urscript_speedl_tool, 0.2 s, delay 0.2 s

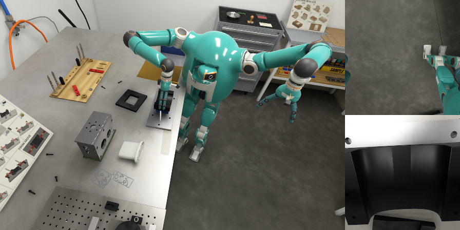R 14 815 850, -2 100 0, -16 -1 -99, 126, tips 0 -81 141, 12 82 141, -12 82 141. L 514 612 592, 0 100 -1, -87 0 50, 126, tips 0 75 145, 12 -74 147, -12 -74 147. Base. Camera 1804, 6 75 66, 100 -8 0

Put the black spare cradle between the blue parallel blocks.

speedl(in_tool([0.002, -0.003, 0.038, 0.00, 0.00, 0.00]), a=5) # right
rq_move(0) # right
set_thumb([0.000, 0.000, 0.000]) # right
set_index([0.000, 0.000, 0.000]) # right
set_middle([0.000, 0.000, 0.000]) # right
speedl(in_tool([0.000, 0.000, 0.000, 0.00, 0.00, 0.00]), a=5) # left
rq_move(0) # left
set_thumb([0.000, 0.000, 0.000]) # left
set_index([0.000, 0.000, 0.000]) # left
set_middle([0.000, 0.000, 0.000]) # left
set_base([0.000, 0.000, 0.00])
